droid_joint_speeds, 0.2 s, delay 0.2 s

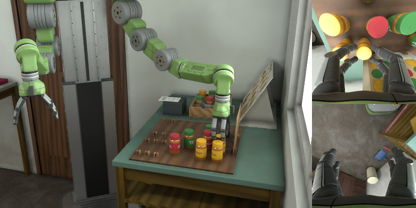R joints 9 -25 87 55 110 159 11, 462 -260 1021, 0 0 -100, 0 100 0, 126, tips 18 -74 147, 18 74 147, -18 74 147, -18 -74 147. L joints 26 44 9 39 143 113 76, 601 456 897, 0 0 -100, -76 66 0, 31, tips 19 23 146, 18 -24 146, -18 -24 147, -18 24 146. Torso joints 781. Base. Camera 1774 -181 1502, -90 28 -33, 30 95 -2

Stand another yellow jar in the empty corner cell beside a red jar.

[0.00, 0.01, 0.00, -0.01, 0.00, 0.00, 0.00, 0.00, 0.000, 0.000, 0.000, 0.000, 0.000, 0.000, 0.000, 0.000, 0.000, 0.000, 0.000, 0.000, 0.00, 0.00, -0.01, 0.00, 0.01, -0.01, 0.00, 0.96, -0.004, -0.029, -0.014, 0.000, 0.042, -0.020, 0.000, 0.047, -0.023, 0.000, -0.042, -0.020, 0.000, 0.000, 0.000, 0.00]
